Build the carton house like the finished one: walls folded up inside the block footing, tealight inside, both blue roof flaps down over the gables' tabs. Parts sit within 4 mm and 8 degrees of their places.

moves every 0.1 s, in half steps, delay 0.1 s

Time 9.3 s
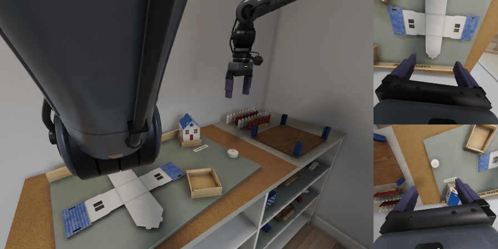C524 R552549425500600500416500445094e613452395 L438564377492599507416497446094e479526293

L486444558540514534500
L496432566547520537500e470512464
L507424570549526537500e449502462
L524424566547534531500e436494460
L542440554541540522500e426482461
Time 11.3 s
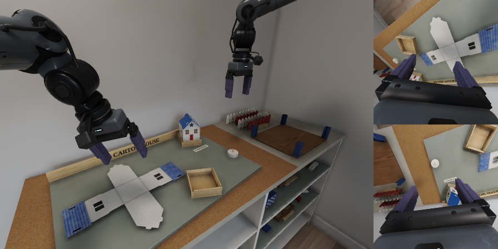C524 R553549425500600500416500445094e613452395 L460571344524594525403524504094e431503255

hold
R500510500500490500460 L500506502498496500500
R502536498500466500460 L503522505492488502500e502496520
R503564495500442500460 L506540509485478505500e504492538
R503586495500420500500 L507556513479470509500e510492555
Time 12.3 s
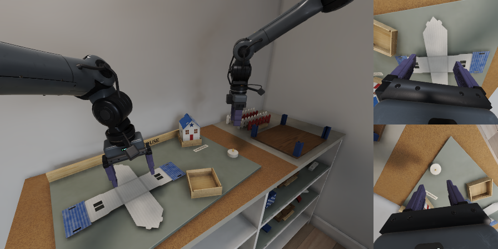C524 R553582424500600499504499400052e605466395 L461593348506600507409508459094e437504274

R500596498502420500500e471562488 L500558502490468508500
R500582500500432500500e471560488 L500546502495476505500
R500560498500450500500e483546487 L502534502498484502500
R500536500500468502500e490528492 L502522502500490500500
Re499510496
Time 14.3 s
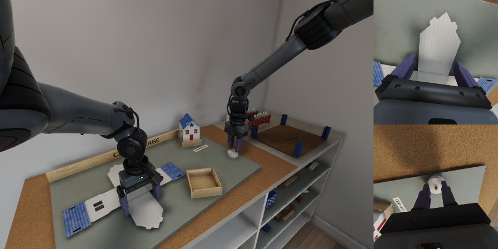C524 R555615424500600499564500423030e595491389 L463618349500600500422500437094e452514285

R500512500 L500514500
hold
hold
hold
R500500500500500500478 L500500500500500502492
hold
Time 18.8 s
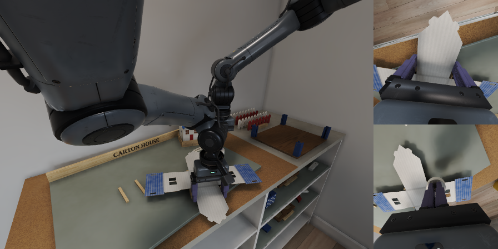C524 R530595395500600500599500515008e587478391 L517614352500600501401500484089e473518298

L500496500
L498474500
L493450504500500498500
L466442511500500492500
L436448518501500485500
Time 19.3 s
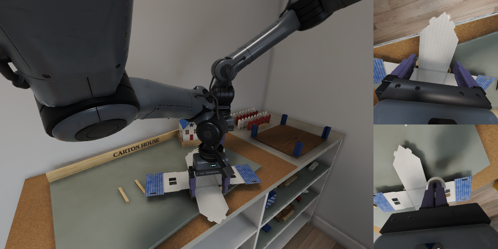C524 R530595395500600500599500515008e587478391 L516607353502600501401502485094e471517298

L417454522502500481500
R497500497 L415460524503500477500e433468473
R483502477 L413462525503500477500
R464506457 L409462525503500477500
R449512435500498500500 L411462525503500477500
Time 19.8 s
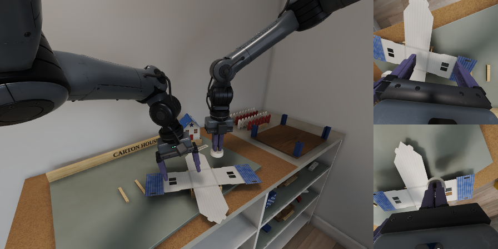C524 R528595392500600500599500515008e586478391 L493595359521598503403521485094e454509292

R441514427 L413462525504500479500
R447522436 L419462523504500481500
R461530453 L428468519503500483500
R475532469 L450478515501500487500e491470514
R486530483 L470486511500500492500e495472513
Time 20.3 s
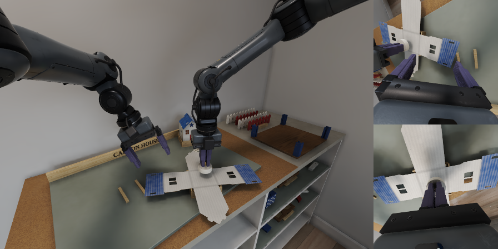C524 R515601376500600500599500516008e573485385 L472585365539592506409539486094e446502291

R496520493 L483492506e497484507
L494498501e498494500
hold
hold
hold
R498508500498500500500 L502500500500500500460
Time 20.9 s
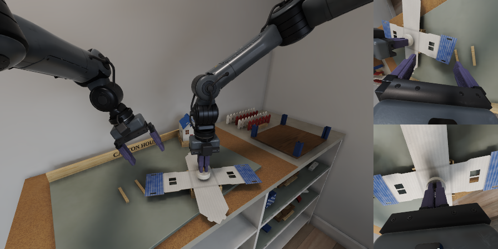C524 R514605374500600500599500516008e570488382 L469584366541591506410541486094e445498292

R496518501 L502500500500500500460
R498520498 L500500500500500500460
R502518498 L500500500500500500460
R504518499 L500502502502500498460
R504522499499500496500 L504506501501500496460
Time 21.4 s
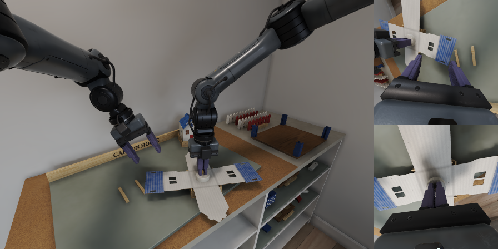C524 R513608374500600499599500516008e570491381 L469584366541591506410541486061e445498292

R506528499497500495500 L514518499502498489460e503504505
R506530499494500493500 L523528501503498485463e508506509
R507528496 L516520501502500489500e509508506
Le505504503
hold
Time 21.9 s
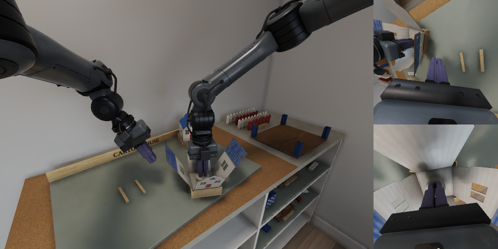C524 R513610374503600497599497516008e567492379 L472588366549587508414549486000e447499294

hold
hold
hold
hold
L499500496
hold
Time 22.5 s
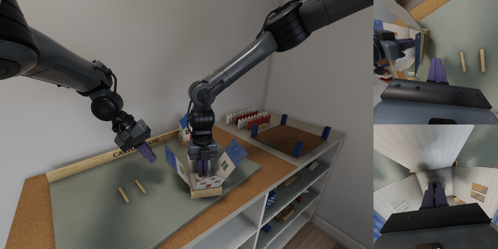C524 R513610374503600497599497516008e567492379 L472588366549587508414549486000e447499294

hold
hold
R506522499497500495500 L538516504502500489500
R507524496494500493500 L573528509502500481500
R509528496 L584514511501500485500
R509532496497500497500 L572488511
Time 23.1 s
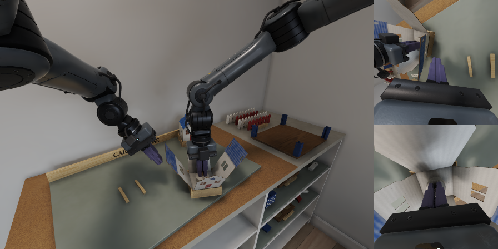C524 R513610374505600496599495516008e566492378 L480591367555583509418556487000e450502295

R511536494 L567480508
R511540494 L560482505
L535490503
L512496497
R510526492499500496497
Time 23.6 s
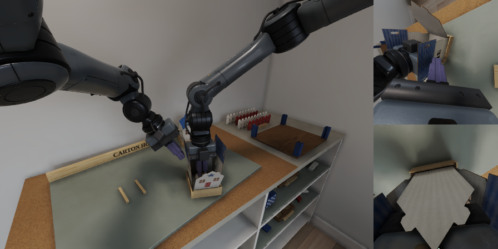C524 R513612375505600495599495516008e565494377 L496588370556582509419557487000e453505295

hold
R510524492499500496500
hold
hold
hold
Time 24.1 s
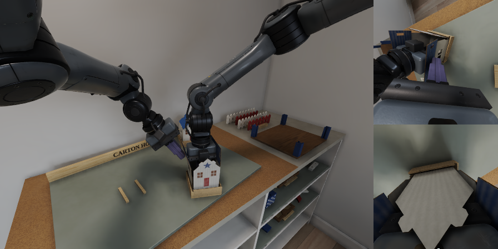C524 R513612375505600495599496516007e566494377 L496587370556582509419557487000e453505295

hold
hold
L501502496
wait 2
L502502498
hold
R511522494499500496500 L499502496
R509524494502500500500 L482498494
R507526494505500503500 L467496491
R507530494507500505500 L474496493
R507534494508498507500 L493500495500500498500
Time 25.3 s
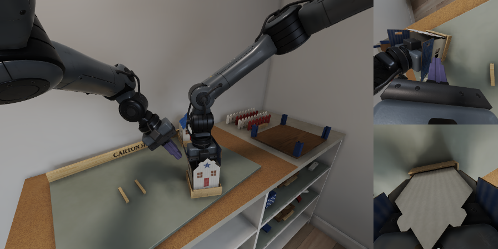C524 R513613374503600496599498516007e567494378 L492587369556582509419557487000e451504294

R507530494505490503500
R507526494502482500500
R507522496500480500500
R507520496500484500500
R507518496500504498500e507520492
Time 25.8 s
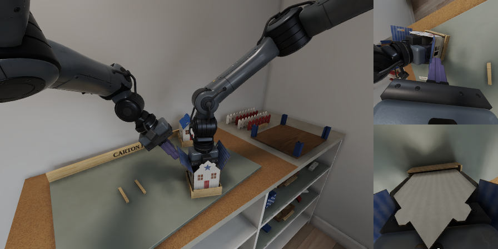C524 R513616374499600500597501524007e568495378 L491587369557582509419558487000e451504294

R506516499500522498500
R504506499500518500500
R502498502
R500498502
L498500500
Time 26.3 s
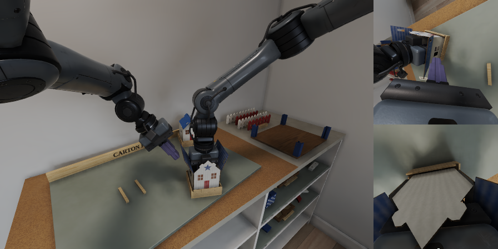C524 R514615374500600500599500516007e569497378 L492587369557582509419558487000e451504294

hold
hold
hold
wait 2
L500500502
hold
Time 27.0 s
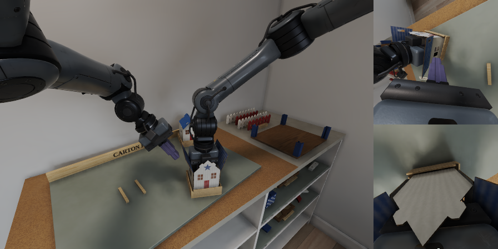C524 R513615375500600500599500516007e569497378 L491587369557582509419558487000e451504294

hold
L498502500
hold
R500500498500500500507 L500500500
hold
R500500500
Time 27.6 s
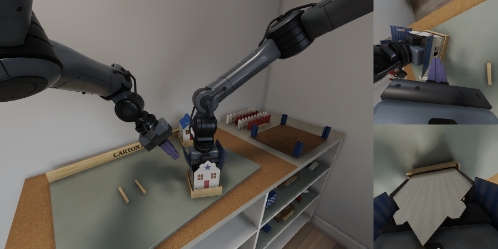C524 R513615374500600500599500516007e569497378 L491587369557582509419558487000e451504294

hold
hold
hold
R500484500
R500458500
